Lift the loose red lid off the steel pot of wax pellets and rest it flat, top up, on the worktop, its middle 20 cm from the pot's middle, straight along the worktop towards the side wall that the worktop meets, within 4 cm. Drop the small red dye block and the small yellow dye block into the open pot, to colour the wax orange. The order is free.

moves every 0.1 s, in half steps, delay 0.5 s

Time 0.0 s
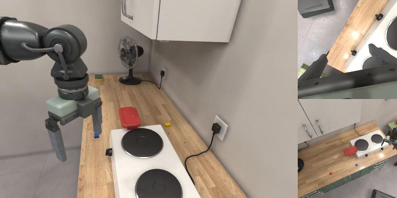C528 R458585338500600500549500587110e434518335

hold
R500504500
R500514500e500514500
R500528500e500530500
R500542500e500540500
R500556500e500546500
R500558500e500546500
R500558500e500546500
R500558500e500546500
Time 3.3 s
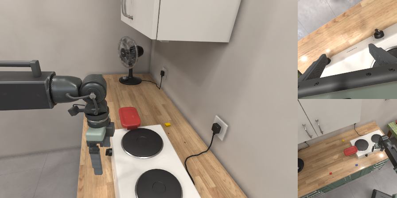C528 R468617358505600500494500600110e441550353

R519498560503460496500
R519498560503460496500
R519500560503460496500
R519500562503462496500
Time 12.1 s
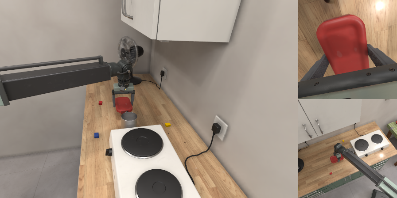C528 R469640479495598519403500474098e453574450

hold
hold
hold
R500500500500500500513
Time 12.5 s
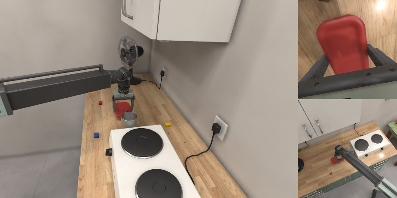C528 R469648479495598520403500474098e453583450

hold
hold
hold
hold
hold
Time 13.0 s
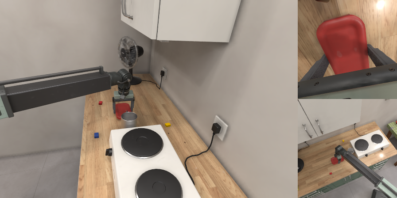C528 R469648479495598520403500474098e453583450

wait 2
R500498500
R500490500e502492499
R500478500e502478499
R500462500e501464497
R500448500e502456495
R500438500e503452492
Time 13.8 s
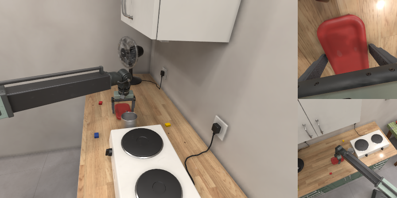C528 R469648479495598520403500474110e453583450

R500438500e501454493
R500440500e500454496
R500442500e501454497
R499442498e501454497
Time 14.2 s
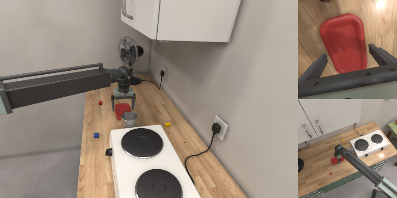C528 R469642479495598520403500474110e453576450

R499442498e499454498
R500442500e501454497
R500446500e501454502
R500458500e500456504
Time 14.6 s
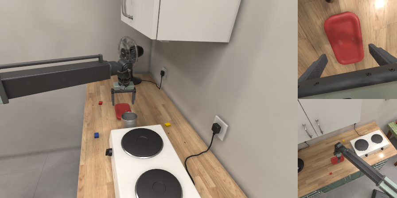C528 R469630479495598521403500474110e453566449

R500474500e500474504
hold
hold
hold
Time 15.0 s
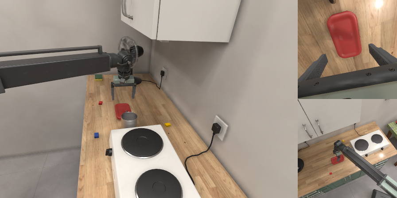C528 R469622479495598521403500474110e453556449

hold
R474502516497502499460
R446504535493506499460
R420504550489508497460
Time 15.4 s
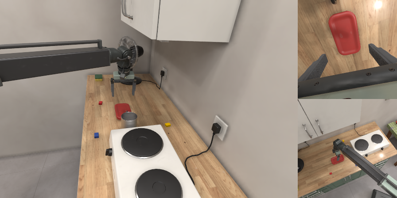C528 R469618479495598520403500474110e453553450

R411504555487510497500
R405502556486510498460
R405502556486510498479
R402502555486508498500
R406502553488508499500
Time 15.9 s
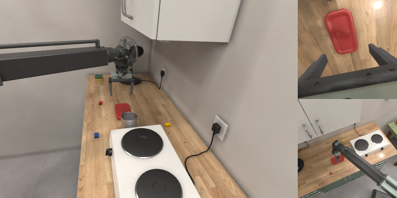C528 R462619484496598517403500477110e444553457

R424502544491508500500
R442502532493506499500
R470500516
hold
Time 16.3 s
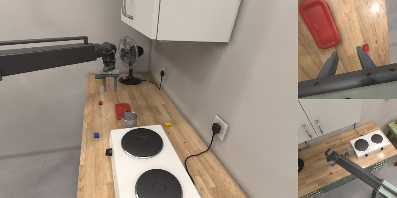C528 R442620495499600507401500484050e424553473

hold
R500500500
hold
R500508500e501508502
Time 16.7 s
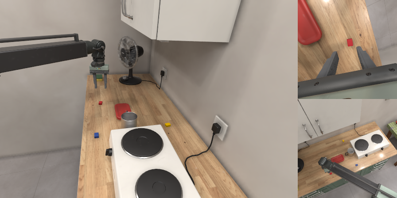C528 R427620504501600500401501488050e413553483

R500522500e501522502
R500540500e501536502
R500552500e501544502
R500562500e502548504
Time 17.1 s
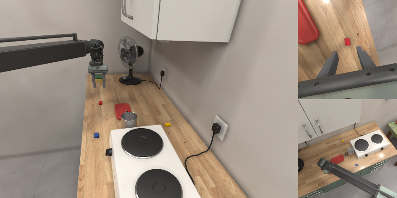C528 R427620504500600501401500488050e413553483

R500560500e502546504
R500558500e501546502
R500560500e501546502
R500560500e501546502
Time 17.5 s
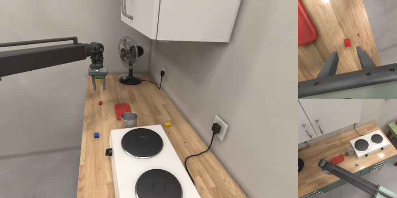C528 R427628504500600501401500488050e413560483

R500556500e501546502
R500546500e501546502
R500530500e501530502
hold
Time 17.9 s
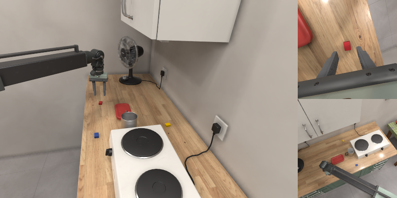C528 R427638504500600501401500488050e413570483

hold
hold
hold
hold
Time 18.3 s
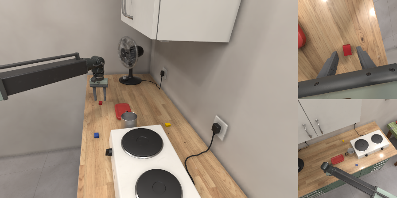C528 R427646504500600501401500488050e413579483

R500504500
R500516500e501516502
R500526500e501526502
R500524500e501526502
R500514500e503514501
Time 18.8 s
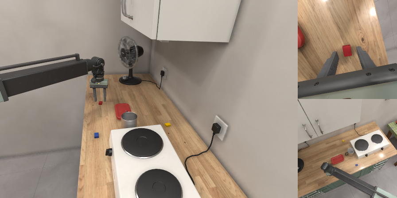C528 R427646504500600501401500488050e413578483

hold
hold
R500498500498500501467
hold
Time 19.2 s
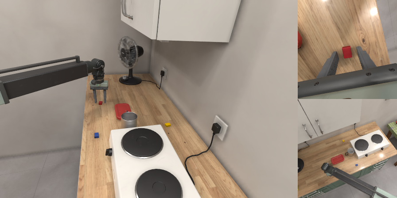C528 R427650504500600501401500488050e413583483

hold
hold
hold
hold
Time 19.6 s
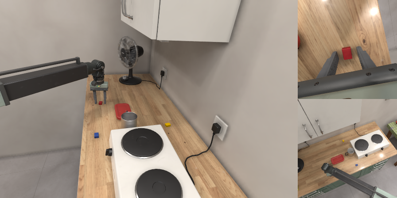C528 R427650504500600500401500488050e413583483

hold
R500498500502500499494
hold
hold
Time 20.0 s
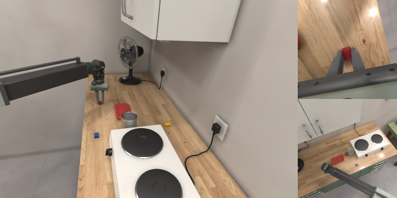C528 R427650504500600500401500488022e413583483

hold
hold
R502492499e503492501
R500478500e503478501
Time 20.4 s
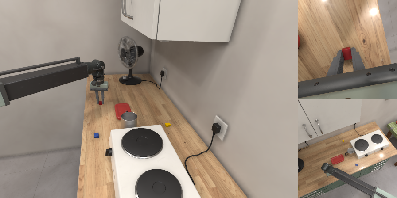C528 R427650504500600501401500488022e413583483

R500460500e501464502
R499446498e501454502
R500438500e501452502
R500438500e501454502
R500438500e501454502
R500440500e501454502
